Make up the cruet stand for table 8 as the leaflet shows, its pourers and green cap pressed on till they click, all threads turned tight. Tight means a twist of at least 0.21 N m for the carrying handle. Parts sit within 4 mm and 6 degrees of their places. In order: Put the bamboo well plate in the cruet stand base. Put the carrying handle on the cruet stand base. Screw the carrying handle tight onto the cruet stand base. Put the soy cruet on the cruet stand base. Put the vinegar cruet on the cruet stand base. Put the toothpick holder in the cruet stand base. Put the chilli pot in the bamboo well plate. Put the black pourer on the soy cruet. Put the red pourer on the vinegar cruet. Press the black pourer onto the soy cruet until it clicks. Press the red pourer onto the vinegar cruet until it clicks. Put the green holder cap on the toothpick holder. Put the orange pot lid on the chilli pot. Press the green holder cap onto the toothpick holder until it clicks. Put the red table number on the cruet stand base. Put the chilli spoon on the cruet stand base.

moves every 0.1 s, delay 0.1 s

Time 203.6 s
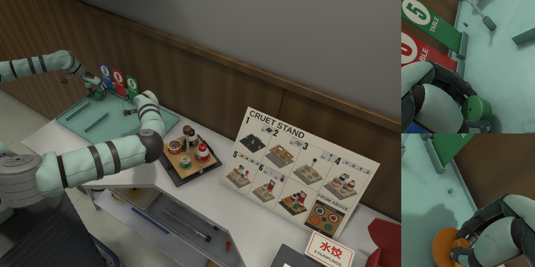C548 R454729478500600500509500600009t513527604i518548605m503547605e467665386 L386732521500600500400500499029t513482604i518441605m503440605e302681484

R494460480500498500500 L491453478499495500500
R492461472t500507498i500497499 L488455472499493500500
R492462468500499500500t501508498i500496499e512473475 L487455469500492500500
R492463467500498500500 L488455468500492500500
R492463467t500508498i500495498m501496498 L488456468499493500500
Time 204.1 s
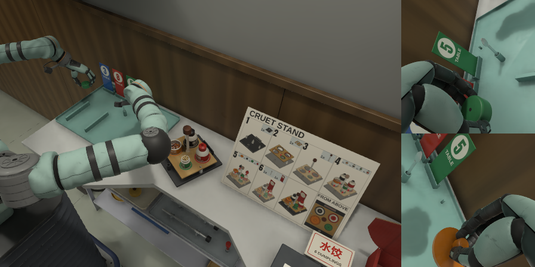C548 R451708466501600501506499600008t513527604i518548605m503547605e474652375 L381707508500600501401500487029t513482604i518441605m503440605e289667486

R491463467499498501500t500508498m501495498 L488456469499493500500
R491463467499498501500 L488455469499492500500
R492463467499498501500 L487455469499492500500
R492463467499498500500 L488456469499493500500
R491463468499498500500 L489458471499493500500
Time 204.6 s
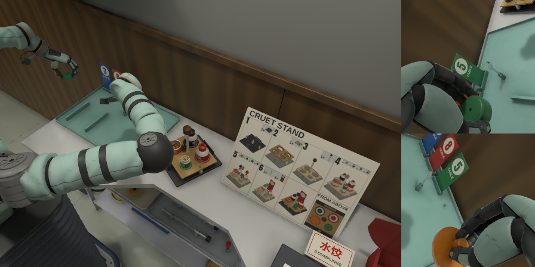C548 R447686446501600501503499600008t514527604i518547604m504547605e477636355 L374681489501600501404501472029t513482604i518441605m503440605e278647484

R491464469499498501500 L491466477499494501500
R493467471500498501500 L493476484499496501500
R494474477 L496487491
R495481484499499500500
R497489492
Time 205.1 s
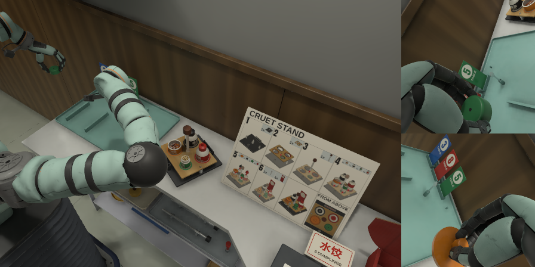C548 R443672433500600501500499600008t514527604i518547604m504547605e476629343 L371671482500600500406500465029t513482604i518441605m503440605e276640483

Rt500506499i499498500m500497499
hold
hold
Rt500506498m500496498 B500499500
B500493500
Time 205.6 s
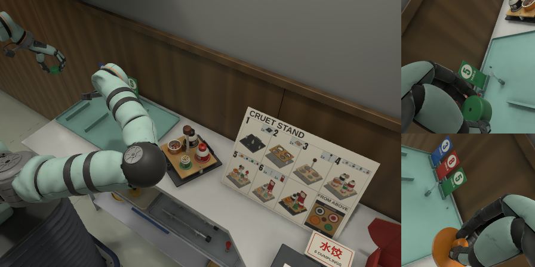C548 R443671432500600500500500600008t514527605i518548605m503547606e475627342 L371671482500600500406500466029t513482604i518441605m503440605e277640483

B501483501
Lt500492499i499507499m501504499 B501471502
B501459502
B501449502
B502443503
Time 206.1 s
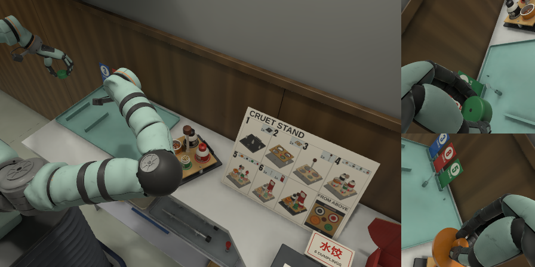C548 R455671425500600500499500600008t514527604i517548605m503547606e486628335 L382671475500600500406500465029t512483604i518442605m504441605e287640476

B502439503
B502437503
B502438503
B502442502
B502447502
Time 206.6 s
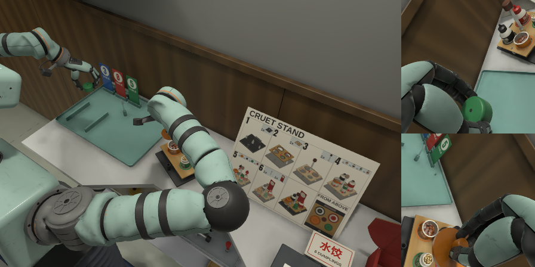C548 R483671407500600500498500600008t514527604i517548605m503547606e514627319 L410671456500600500407500464029t512483604i518442605m504441605e313640457

R498498500 B502455502
B501466502
B500478501
B500489500
hold
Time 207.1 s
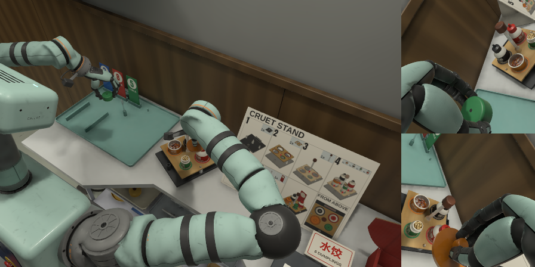C548 R500671397500600500497500600008t514527604i517548605m503547606e533627309 L427671446499600500407499464029t512483604i518442605m504441605e331640445

Lt501490498i499505499m500502500
hold
hold
hold
hold
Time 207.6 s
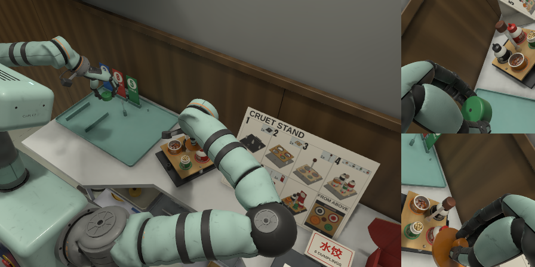C548 R499671398500600500497500600008t514527604i517548605m503547606e534628308 L426671446500600500407500464029t513482604i517441605m504441605e332640445

hold
hold
R493500510500503500500
R488503522501507500500
R484506534501510500500
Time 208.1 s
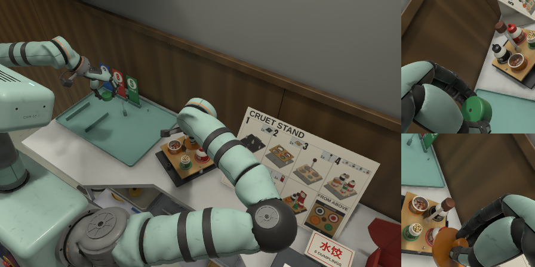C548 R497672403500600500502500600008t514527604i517548605m503547606e534628315 L426671446500600500407500464029t513482604i517441605m504441605e332640445

R480507541501512499500i500496498
R477507545501513499500t499508498i500495498m501496498
R476507546502514500500m501495498
R476508545502514500500
R478510543502513499500
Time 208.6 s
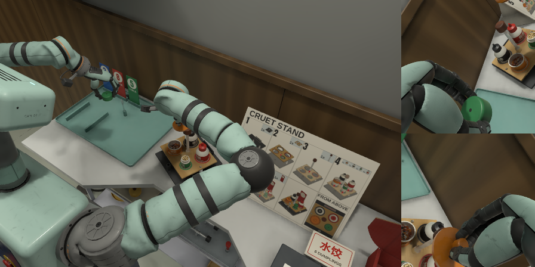C548 R487676425500600501524499597008t513527604i518548605m504547606e529628340 L426671446500600500407500464029t513482604i517441605m504441605e332640445

R482518537502511499500
R486527528502509500500
R492533516501505500500
R497535505501502500500
R499537499t500509498
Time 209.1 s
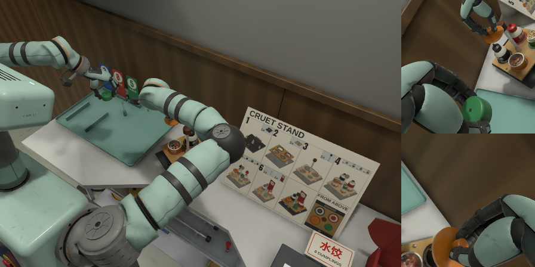C548 R479690441501600502539498592008t513527604i518547605m504547606e518634361 L426671447500600500407500464029t513482604i517441605m504441605e332640445

R500536498
R500536498
R500535499t500507498i499497499m500496498
R500530499t500506498i499498499e498518503
R500523498
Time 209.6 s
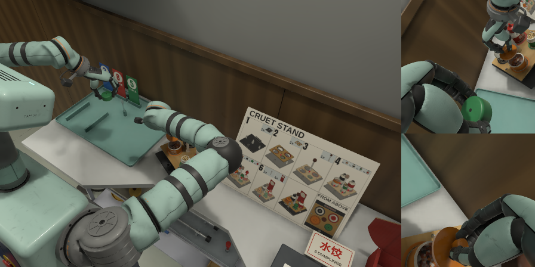C548 R479711441501600502540497592008t513527605i518548605m504547606e517647363 L426671446500600500407500464029t513482604i517441605m504441605e332640445

R501511498
hold
Li500506499m500504499
R499498499
R500499499
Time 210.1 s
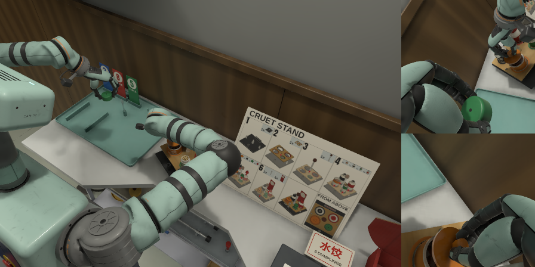C548 R479715441501600503540497592008t513526604i517548605m503547606e517651364 L426671446500600500407500464029t513482604i517441605m504441605e332640445

R500501499498500499500t500507498i500497499
R500504499496501498500
R500505499
R500504499
R500504498
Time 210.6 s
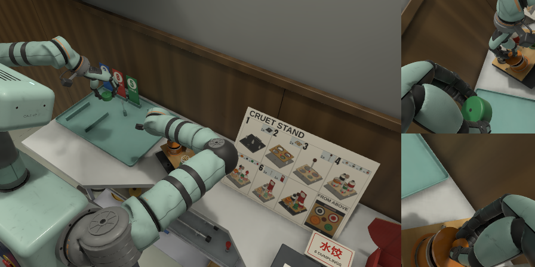C548 R479718441503600499540500591008t513527604i517548605m503547606e515652365 L426671446500600500407500464029t513482604i518441606m503441605e332640445

R500504498
R500504499
R500504499
hold
hold
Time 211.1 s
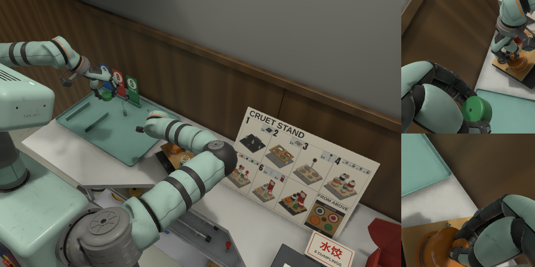C548 R479721441503600499540500592008t513527604i517548605m503547606e515653366 L426671446500600500407500464029t513482604i518441606m503441605e332640445

hold
hold
hold
R501499498
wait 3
Rt500504499i500498500m500498499 Lt502491499
Rt500501500i500499500m500499500
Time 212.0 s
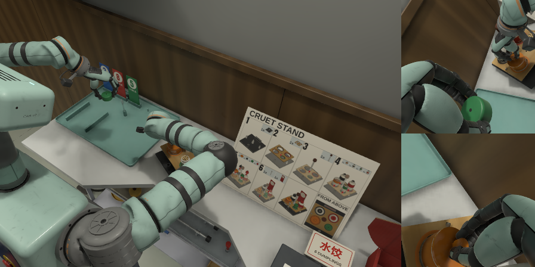C548 R479721441503600499540500591008t513527604i517548605m503547606e515653365 L426671446500600500407500464029t513483604i518441606m503441605e332640445

Rt500499500i500501500m500501500
Rt500498500i500502500m500502500
Rt500498500i500503500m500503500
Rt500497500i500503500m500503500
Rt500492500i500509500m500512500
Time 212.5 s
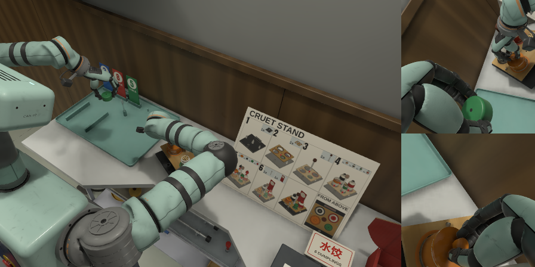C548 R479721441503600499540500591013t513524605i517551605m503550606e515653366 L426671446500600500407500464029t514483605i517441606m503441605e332640445

Ri500510500m500512499 Lt499491498
hold
Rt499498500
Rm500501500
hold
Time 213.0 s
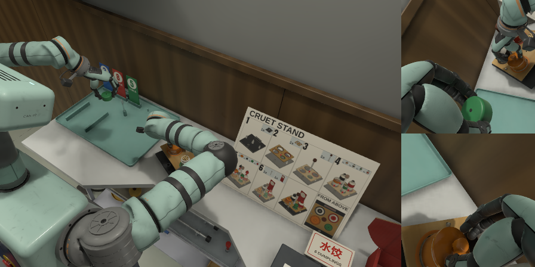C548 R479721441503600499540500591032t513517605i517561605m503562605e515653366 L426671446500600500407500464029t513483604i517441605m503441605e332640445

R500492499
R500480498
R500469498 L506501496500501500500
R500460499 L516505492500503500500
R502456496499499500500 L528510487501505500500
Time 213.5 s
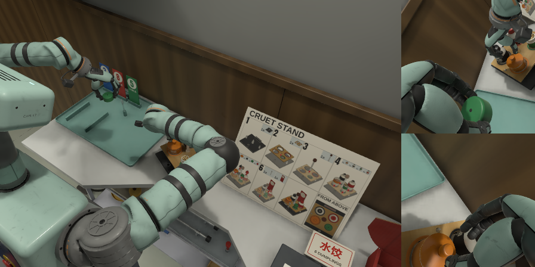C548 R479711441503600499541500591032t512516605i517561605m503562605e516649365 L428672446500600500406500465029t512483604i517441605m503441605e333640445

R505455490499497500500 L539514483501507499500
R509459481500495500500e514472478 L545517481500509499500
R514464470500492501500 L547518480500509499500
R518469462500489501500 L547518479501509499500
R521472458500488501500 L546518479501509499500
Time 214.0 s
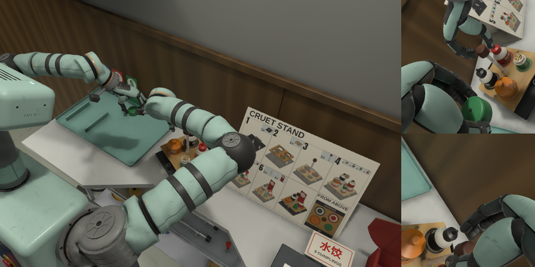C548 R484690431503600499531500595032t512516605i517561605m503562605e522634355 L451681437500600500402500479029t512483604i517442605m503441605e355649452

R521474456500488501500 L546518480501510499500
R521475456499487501500 L546518481501510499500
R520476458499487501500 L546518481501509499500
R519477459500488501500 L546518481500509498500
R517480464500490501500 L541522483500508498500
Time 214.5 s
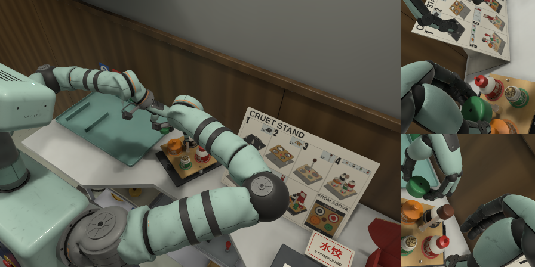C548 R495676408501600501508499600032t512516605i517561605m503562605e533629325 L477692427500600501400500497029t512483604i517442605m503441605e381658450

R513484473499492501500 L533527486501506498500
R507489484499495501500 L522533490501504499500
R501495494 L510536496500502499500
L502534500500501499500
R498499500 L499528501
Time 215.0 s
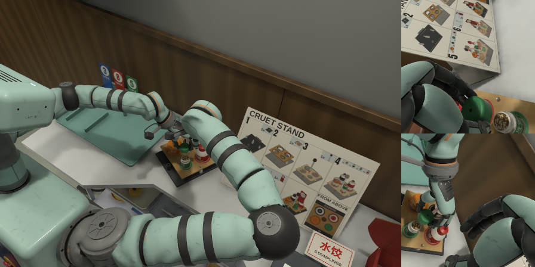C548 R501671398500600501498499600032t512516605i517561605m503562605e533627308 L490710421501600501400501506029t512483604i517442605m503441605e395669442

L498518500
L498507498
hold
hold
hold
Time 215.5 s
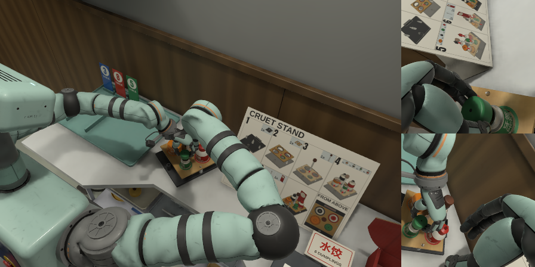C548 R501671398500600500498500600032t512516605i517561605m503562605e533627307 L490717421502600501400502506029t512483604i517442605m503441605e395675441

hold
Lt502491499
R497498501 L498499501
L498499502
L498498501
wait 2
L500501498
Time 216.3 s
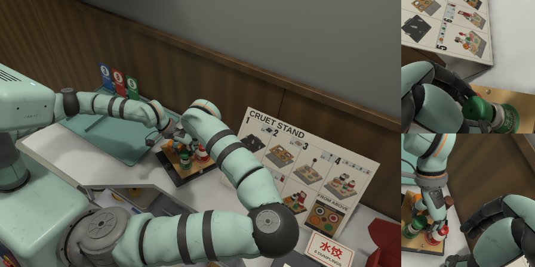C548 R500671398500600500498500600032t512516605i517561605m503562605e533627308 L490717422502600501400502506029t514483605i517441605m503441605e394675441

L501504497500500501500t500491498i500506498
L500504498
L499504499500500501500
L498504499
L498504500
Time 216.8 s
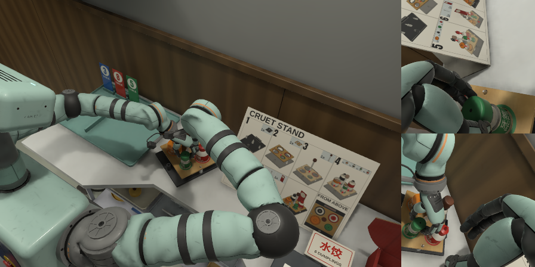C548 R500671398500600500498500600032t512516605i517561605m503562605e533627308 L491719421500600501400500506029t513483604i518442605m504441605e396676440

L499505500
L499506499
hold
hold
hold
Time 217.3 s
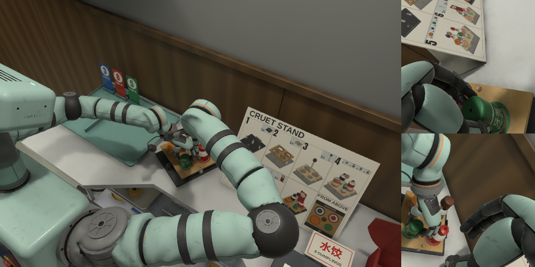C548 R500671398500600500498500600032t512516605i517561605m503562605e533627308 L491722421500600501400500506029t513483604i518442605m504442605e395677439

Lt500495499i500503499m500501499
Lt501500500i500500501m500501500
Lt500501500i500499500m500499500
Lt500501500i500498500m500498500
Lt500502500m500497500
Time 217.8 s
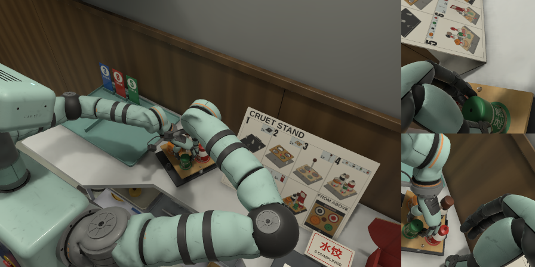C548 R500671398500600500498500600032t512516605i517561605m503562605e533627308 L491722421500600501400500506031t513484605i518441605m503441605e395677439

Lt500503500i500497500m500497500
Lt500505500i500494500m500494500
Lt500503500
Lm500496500
hold
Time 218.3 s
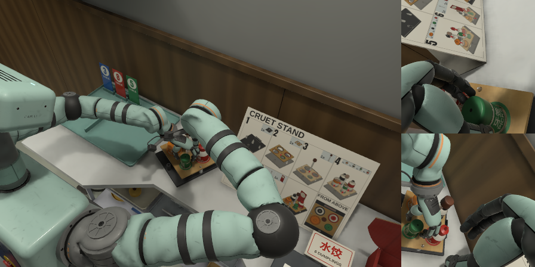C548 R500671398500600500498500600032t512516605i517561605m503562605e533627308 L491722421500600501400500506042t513489605i518435605m503435605e395677439

L498495500i500499500
L498487500499500500500
L494484499
L485488499
L481494500499500500500
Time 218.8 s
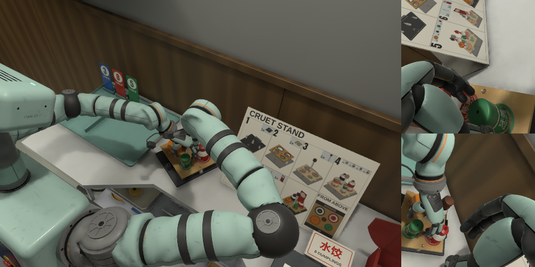C548 R500671398500600500498500600032t512516605i517561605m503562605e533627308 L490718421500600500400500506043t513489604i518433605m503433605e395675441

L484500500
L490503500
L495503500
L498503500
L499504499
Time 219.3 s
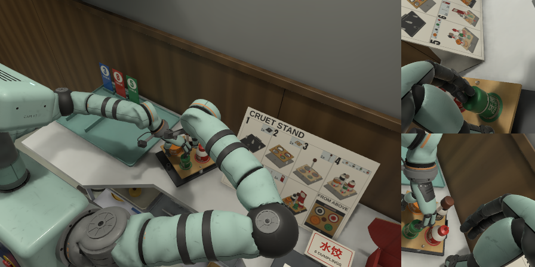C548 R500671398500600500498500600032t512516605i517561605m503562605e533627308 L483719421500600500400500506044t513489604i518433605m503433605e389676443

L499506499
L499508500
L499510500
L499511500m500498502
L498512500i500498501
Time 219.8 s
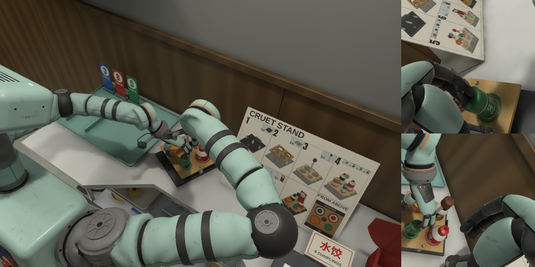C548 R500671398500600501498499600032t512516605i517561605m503562605e533627308 L483719421502600499400502506042t513489604i518434605m503434604e389677442

L498512500
L499510500i500497501
L499505500m501497502
L498500500i500496501
L499496500m501496502
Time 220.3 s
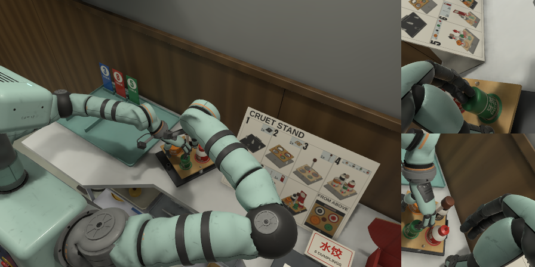C548 R500671398500600500498500600032t512516605i517561605m503562605e534627308 L483719421502600499400503506043t513489604i518434605m503434605e388677443

L503494499
L508493498i500501500
L512496498m500501500
L514503499m499502499
L511508500t499499500i500501500
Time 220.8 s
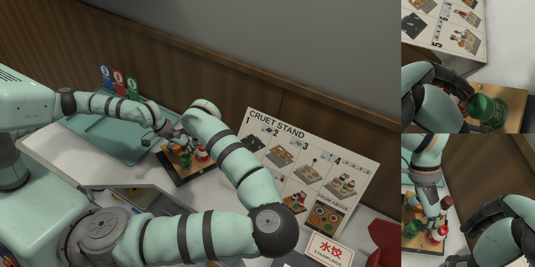C548 R500671398500600501498499600032t512516605i517561605m503562605e533627308 L487718421500600499400500506046t513489604i518432606m504430607e392675442

L504512500
L500510500
hold
hold
L498499499
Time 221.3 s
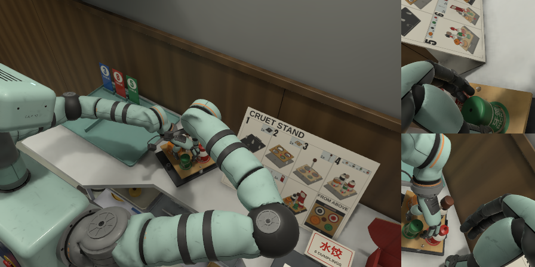C548 R500671398500600500498500600032t512516605i517561605m503562605e533627308 L490723421500600500400500506043t512488604i518432606m503432606e395678439

hold
Lt500495500i500505500m500506500
hold
Li500505500m500506500
Lt500496500i500505500m500505500
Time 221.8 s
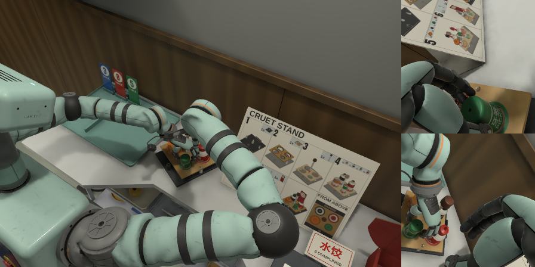C548 R500671398500600500498500600032t512516605i517561605m503562605e533627308 L490723421500600500400500506036t512485605i518436606m503437606e395678439

Lt500496500
Lt500498499i500503499m500501499
Lt501494499i500504499m500502499
Lt501491498i500506498m500503498
L499497500i500505499m500503499
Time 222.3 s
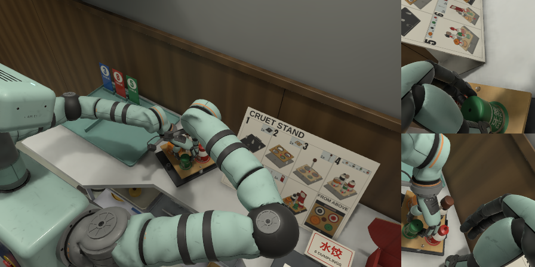C548 R500671398500600500498500600032t512516605i517561605m503562605e533627308 L490723421500600500400500506030t513483604i518440605m503440605e395678439

L499495500t500491498i500506499m500504499
L499494499
L498494499
L498494500
hold
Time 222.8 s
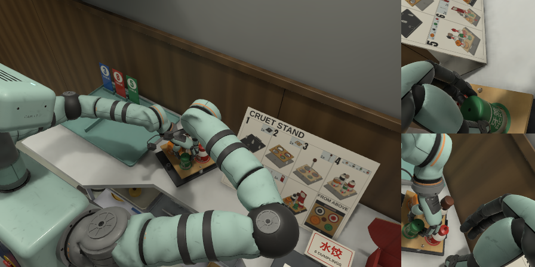C548 R500671398500600500498500600032t512516605i517561605m503562605e533627308 L490721421500600500400500506029t512482604i518441605m503441605e395677440

hold
hold
L499502499
L499505499
L498504499
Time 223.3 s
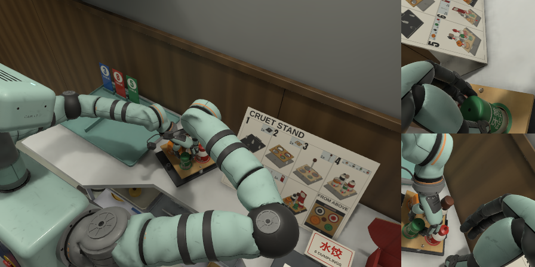C548 R500671398500600500498500600032t512516605i517561605m503562605e533627308 L490721421500600500400500506029t512482604i518441605m503441605e395677440

hold
hold
L499498500
Lt501493499i499504499m500503499
Lt500498500i500501500m500501500
Lt500501500i500499500m500499500
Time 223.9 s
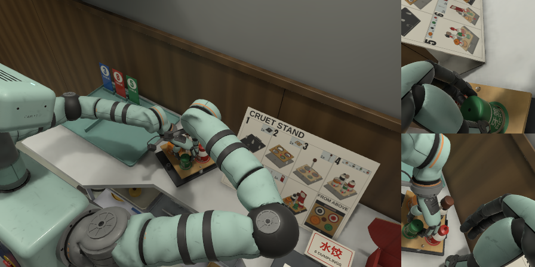C548 R500671398500600500498500600032t512516605i517561605m503562605e533627308 L490723421500600500400500506029t512482604i518441605m503441605e395678439

Lt500501500i500499500m500498500
Lt500502500i500498500m500498500
Lt500502500i500498500m500497500
Lt500505500i500494500m500494500
hold
